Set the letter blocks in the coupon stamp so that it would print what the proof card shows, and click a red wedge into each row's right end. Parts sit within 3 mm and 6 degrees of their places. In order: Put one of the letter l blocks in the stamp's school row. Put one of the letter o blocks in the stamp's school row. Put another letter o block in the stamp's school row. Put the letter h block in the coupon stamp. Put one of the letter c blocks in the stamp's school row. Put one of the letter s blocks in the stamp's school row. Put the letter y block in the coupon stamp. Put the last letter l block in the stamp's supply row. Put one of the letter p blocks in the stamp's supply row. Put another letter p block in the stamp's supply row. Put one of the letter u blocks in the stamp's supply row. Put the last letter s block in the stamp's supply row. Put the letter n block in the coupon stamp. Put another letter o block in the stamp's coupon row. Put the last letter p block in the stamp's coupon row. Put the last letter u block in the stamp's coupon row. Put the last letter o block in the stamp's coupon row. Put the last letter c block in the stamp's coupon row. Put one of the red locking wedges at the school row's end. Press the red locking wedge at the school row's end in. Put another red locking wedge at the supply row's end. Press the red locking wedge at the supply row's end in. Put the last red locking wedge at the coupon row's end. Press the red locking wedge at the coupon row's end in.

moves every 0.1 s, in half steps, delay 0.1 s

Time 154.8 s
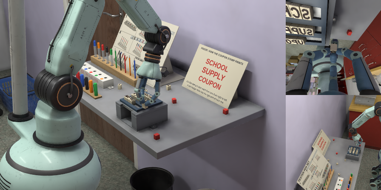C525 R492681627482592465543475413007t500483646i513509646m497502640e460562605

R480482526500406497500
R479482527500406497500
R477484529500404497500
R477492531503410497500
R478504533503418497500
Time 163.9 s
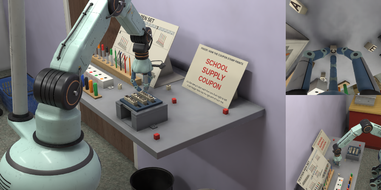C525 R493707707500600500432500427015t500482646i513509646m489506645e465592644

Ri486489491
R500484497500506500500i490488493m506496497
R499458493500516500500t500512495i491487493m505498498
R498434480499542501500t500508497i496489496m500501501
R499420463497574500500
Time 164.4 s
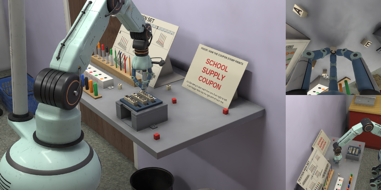C525 R492699705500600500421500438009t500483646i510510645m495503642e463587640

R500422449496594501500i495488495m501500499
R499438442496600501500t500510495i493487494m504498498
R499454439497602503500t500512495i491486493m505497497
R498464438497602503500t500512494m505497497
R498472438497600503500i490486492
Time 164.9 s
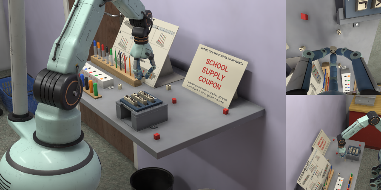C525 R492683690498600499403498526009t500483646i512509646m495503641e460572626

R499476436497600503500t500512494i490485492
R501480438498600504500
R499482439498598504500
R498484438498600504500i491484492
R498486438500600503500
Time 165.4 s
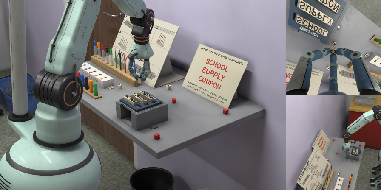C525 R491678673495600503464496593009t500483646i512508646m496502641e457563613

R498486438500600503500
R498486438501598504500
R499488433503600503500m502498498
R498490429501600501500
R495490426501600501500
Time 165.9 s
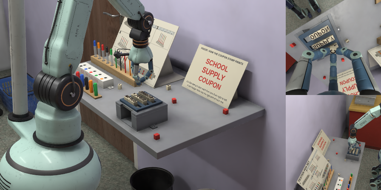C525 R491675655498600509554494584009t500482646i512508646m496502641e450556598

R496492420500600500500
R493508420501594499500
R488528427501588499500
R490540450500564500500
R494542478500536500500
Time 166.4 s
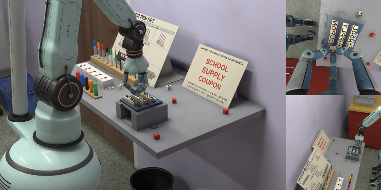C525 R488679636506599510598492518009t500482646i512508646m496502641e443553589

R497530497500514500500i491484492m502499499
R499514501499504499500
hold
hold
hold
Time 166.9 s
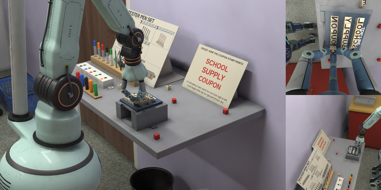C525 R488683636507599509599492511009t500482646i513507646m496502641e445553591

hold
R499502501501500501500
R499508501504498502500
R501510501507498502500
R503510500507498502500m501499500
R503512500
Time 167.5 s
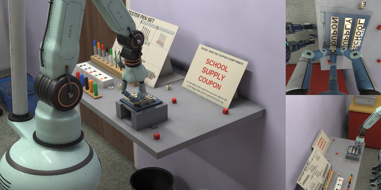C525 R488684636506599513599493512009t500482646i513507646m496502641e446554591

R501512501503500500500
R499510501
R496506498
hold
R499504501497500503500
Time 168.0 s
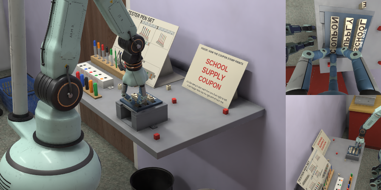C525 R488687636505599515599493512009t500482646i513507646m496502642e448554592

R500508506494500508500
R501510507492500510500t500513493i490485491m500499499
R501508504494500508500
hold
R500502500
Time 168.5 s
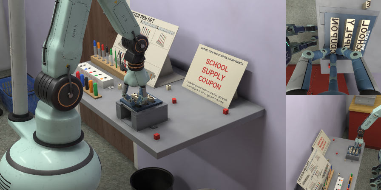C525 R488689637499600510599500512009t500483645i513508646m495502641e451556596

hold
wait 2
Rt500509496i491491495
Rt500503499i498497499
Rt500499500i501500500m499501500
Rt500497500i503501500m497502500
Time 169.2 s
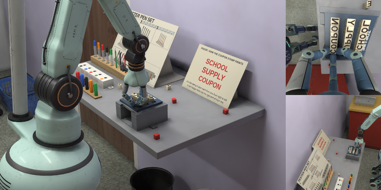C525 R488689637499599510599499512010t500482646i513508646m495502641e451556596

Rt500497500i503501500
hold
hold
Rt500502500i504501501
R501496499
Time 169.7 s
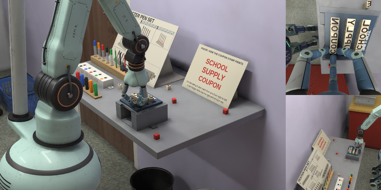C525 R488689637499599510599499512015t500479646i514509645m492504641e451556596

R505478493i504502501
R515464478497500500500i503502500
R539472438494502500500i501500500
R562490404494502500500t500499500i501501500m494504503
R571506391492504500500t500498500m492505504
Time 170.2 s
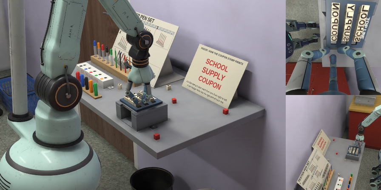C525 R495683624499600508599500511017t500481646i518510646m491504642e449554590

R568522396489504499500m491505504
R546554426489504499500t500498501m494504503
R525578459490502498500m496503502
R511572485
R502552496
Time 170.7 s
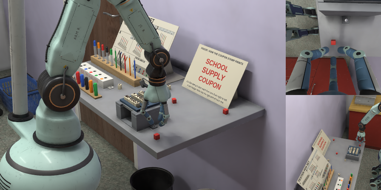C525 R506697607499600501600501509027t500478647i518511646m482511646e464560593

R499526499
R499508499m499500500
hold
hold
R501516501
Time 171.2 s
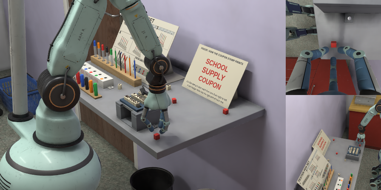C525 R506700607500600500600500509028t500478647i519511646m481511647e467561594

R501532501
R500534500
R500528500
hold
R500504500
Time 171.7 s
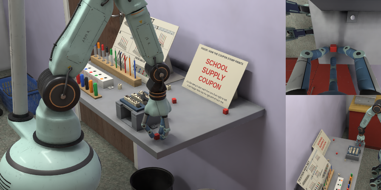C525 R506707607500600500600500509028t500478647i519511646m481511647e473565596

hold
hold
Rt500506500i497498501m504498500
hold
Rt500506500i496498500m504498500
Rt500501499i498499499m501499499
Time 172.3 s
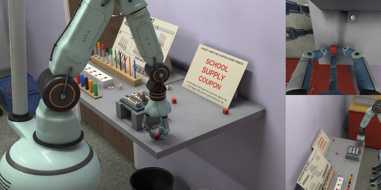C525 R506707607500600500600500509020t500483647i517510647m484509647e473565596

Rt500505497i492495496m506496497
Rt500510494i487491492m512493493
R499496501t500513494i485489491m514492492
R500474506
R499448514501500499500i489487493m505498498
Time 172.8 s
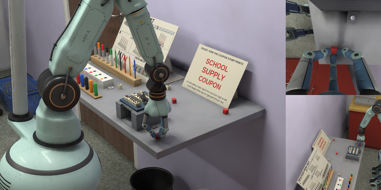C525 R506705608500600500600500509009t500485645i512511645m495503641e471564596

R498426542503500497500m503498499
R496414573507500496500i490486492
R496414595509500495500
R498428599509500495500i490485492m504498497
R496448598507500496500
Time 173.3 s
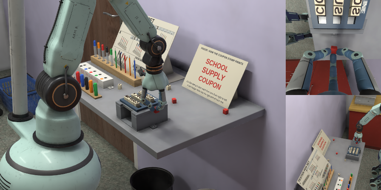C525 R506684627505600506599495509008t500485646i512510645m495502641e454556593

R495468590507500496500
R494500562
R494524532t500512494i491485492m503499498
R498522510
R500508503i491484492
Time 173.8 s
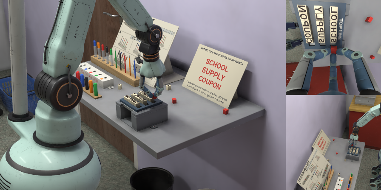C525 R504683642507599509599493508008t500485646i513510646m496502640e455558598

R500502500503500500500
hold
hold
Ri491484492m502500499
hold
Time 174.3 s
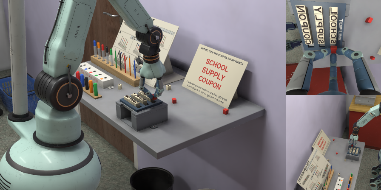C525 R505683642507599510599493508008t500485646i514509646m496502640e455558598

R500504500504496502500
R497508500508494503500
R499512499510494505500m500499500
R499512501508496503500
R498510504
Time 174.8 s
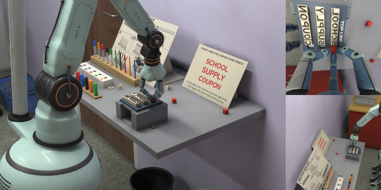C525 R504686642504599516599494512008t500485646i515509646m496502640e457558598

R498508504
R499508501
R497506500
R496504498
R497504500496500501500
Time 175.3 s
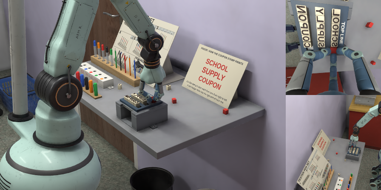C525 R504687642504599516599494512008t500485646i514509646m496502640e458559598

R499506501490500504500
R500508503487500504500t500513494i490484492m500500501
R501506504486500505500
R501504501490500504500
hold
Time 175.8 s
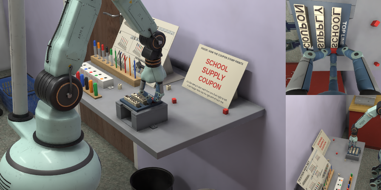C525 R504689643500600507599499512008t500485646i514509646m496502641e460561602

hold
Rt500512494i489486492
Rt500506498i495493497
Rt500499500i501500500
Rt500498500i502501500m498501500
Rt500496500i504501500m496502501
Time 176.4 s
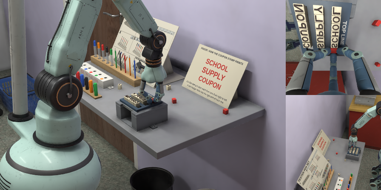C525 R504689643500600507599499512010t500484647i515510646m496502641e460561602

Rt500496500i503501500
R500500500499500501500
Ri500500499m498501500
Rt500499500i499499500m496502501
R501494501
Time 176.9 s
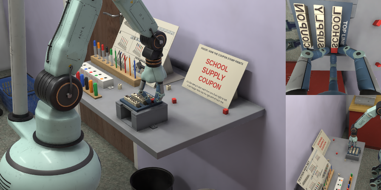C525 R504689643500600506599500512018t500479646i518511646m492505642e460561602

R501482501
R495478507503502503500i501500500m496502501
R489482518509504510500t500499500m495503503
R487488525513506515500m494504503
R486492526515506516500m495503502
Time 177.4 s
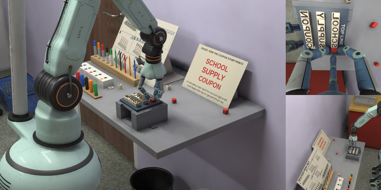C525 R502685645495599510599504510023t500478646i518511646m486508644e459560601

R489502518511504512500m496502501
R495512507505502506500
R500518500
R502518496m499501501
R502516496
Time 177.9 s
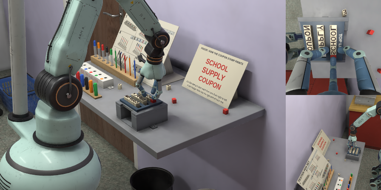C525 R501686648489598517599510508025t500478646i519511646m484509644e462561602

R500516500m495503504
R499514501m493505505
Rm491506506
Rm490507506
Rm489508507
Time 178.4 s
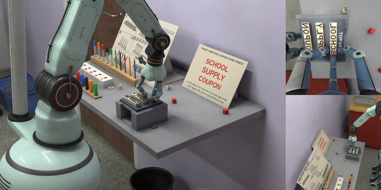C525 R501687648489598517599510508023t500478646i519511646m487507643e462561602

Rm488508507
Rm486509508
Rm485510508
Rm484511508
R501500504500498503500m483511508
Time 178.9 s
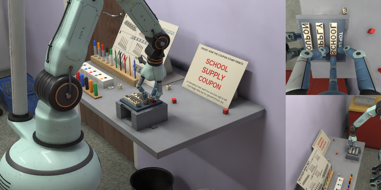C525 R501687648489598517599509508024t500478646i519511646m486508643e462561602

R505478509499494501500m482512509
R526472535497476497500m483512507
R554482575495450494500m492506502
R573494599493428493500m507495497
R576502606492416488500m511492495
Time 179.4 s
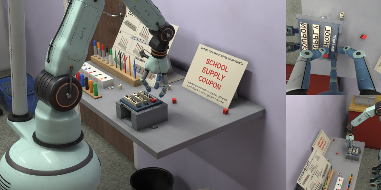C525 R509682658488599510594508533037t500478646i519511646m469519652e468567610

R575510605495410486500m510493495
R571520600497410484500
R557544575501422486500
R532572544502436487500
R513576518502458490500m501500500
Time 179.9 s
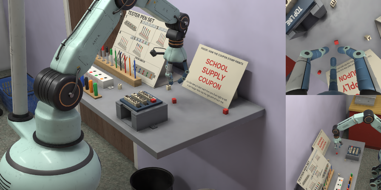C525 R527689682496600499544502590028t500478646i519511646m480511646e479586628

R504562504503476495500
R500536500
R499516499501498499500
hold
hold
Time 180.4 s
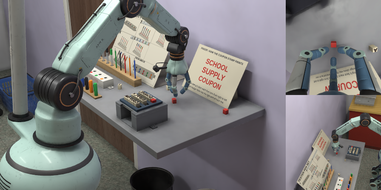C525 R528701684500600500529500596028t500478646i519511646m481511646e480589630

R500502500
R500514500
R499528501
R499534501
R500528500
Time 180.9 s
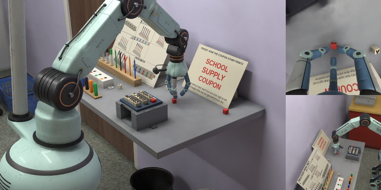C525 R528704684500600500529500596028t500478646i519511646m481511646e481592631

R500516500
hold
hold
hold
Rt500505500i496498500m503498500
hold
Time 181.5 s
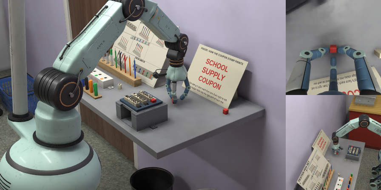C525 R528707684500600500529500596026t500479646i518511646m481511646e482593632

Rt500505500i496498500m504498500
Rt500502500i499499500m504498500
Rt500499500i501500500m504498500
Rt500504498i494496497m504497498
Rt500510496i488492494m509494495
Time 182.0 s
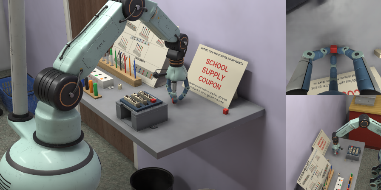C525 R528707684500600500529500596018t500482647i516510646m487508646e482593632

Rt500514494i484490491m513492492
R500488497500502500500i486489492
R497466494500506500500t500512494i488486492
R489444475501518501500t500512494m505498497
R475430445503536500500t500508496i494488495m500501500
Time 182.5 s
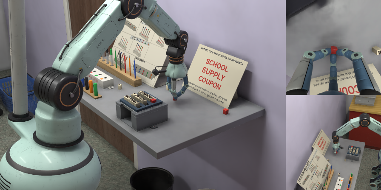C525 R527701682500600501535500594009t500485646i511511645m495503642e480588629

R463426423504552502500t500509496i493487495m501500500
R455432414505562503500
R450442411505568503500t500511495i491486493m504498498
R444448408506574500500t500512494i489485492m505498497
R439456405506574500500t500513494i489485491
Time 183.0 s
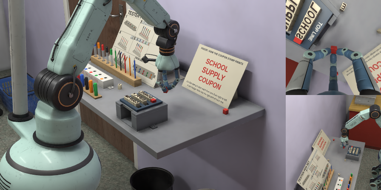C525 R514683659502600507581495558009t500485646i512510646m495503642e465565609

R436462404506568500500t500512494
R438476410503560500500i490485492m503499499
R442496420503548500500
R455516441500534500500
R476528473500518500500i491484492
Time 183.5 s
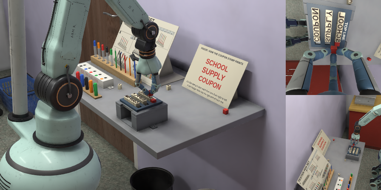C525 R499680637507599509599492512009t500485646i512510646m495503642e449555593

R490526495
R499514501t500511495m501500499
R500504500499500501500
Ri491485493
hold
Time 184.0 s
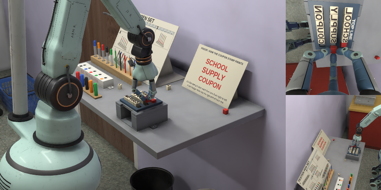C525 R497683637507599509599493509009t500484646i513509646m495503641e450555594

hold
R499502501503498500500i491484492
R499506501507496502500m500501500
R499510501510494502500
R499512501511494501500i490486493m502498499
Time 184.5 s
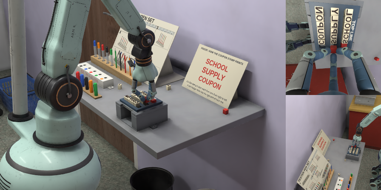C525 R497684637505599514599493511009t500484646i514509646m496503641e451555594

R498510504
R497508505
R498508504i490485492m500501500
R499508501t500511495i491486492m499501500
R499506499t500510495i491486493m499501501
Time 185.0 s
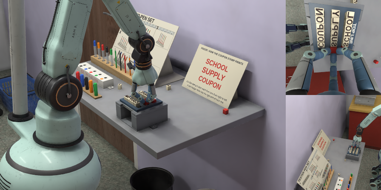C525 R497687638505599516599493512009t500484646i514509646m496503641e452556595

R496504498i491487493
R497504500496500501500t500511495i490486493m501500500
R500506503490500504500m501499499
R501508504486500505500
R503508503486500505500
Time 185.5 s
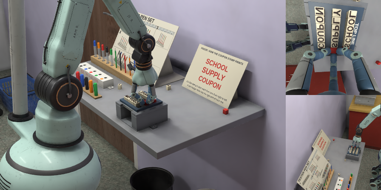C525 R497688638503599510599495513009t500484646i514509646m496503641e454557597

hold
R500502500496500501500
hold
hold
Rt500508496i491491494m500501500
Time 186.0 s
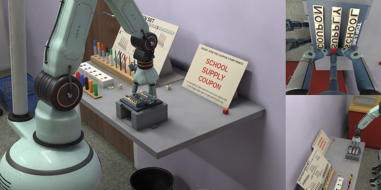C525 R497689638502600506599498513009t500484646i514509646m496503641e456558599

Rt500503499i497495498m500501500
Rt500499500i501500500m499500500
Rt500497500i503501500m497501500
Rt500495500i504502500m495502501
Ri504501500
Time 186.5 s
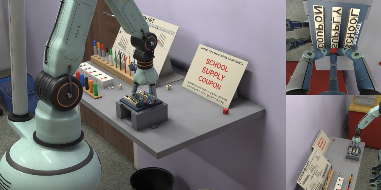C525 R497689638502600506599498513014t500482646i515511646m493504641e456558599

Rt500496500
Ri504501501m499501500
R501498501i504501501
R500490503i505501501
R499480501i505502501
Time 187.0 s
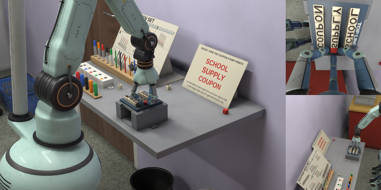C525 R497688638502600506599498513020t500478646i518511646m491506642e455558598

R494480508505502506500
R488484519511506515500i499500500m495502502
R487490525515508519500i498499500m493504504
R487496525515508519500m492504504
R492504515509504513500i499499500
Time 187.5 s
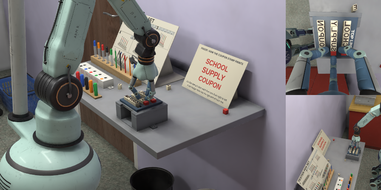C525 R494684643491598515599508508026t500478646i519512647m485509645e455557597

R497514505m497502501
R499518499m498501501
R502518496
R500516497m496502502
R500514500m493504504
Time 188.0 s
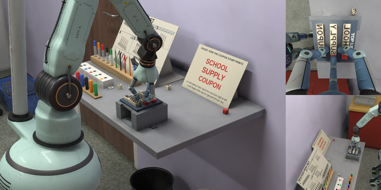C525 R494687643489598517599510508023t500478646i519511647m487508643e458559599

Rm491505505
R499512501m489506506
Ri501501500m488507506
Rm487508507
Rt500500501m485508508
Rm484509508
Rm482510509
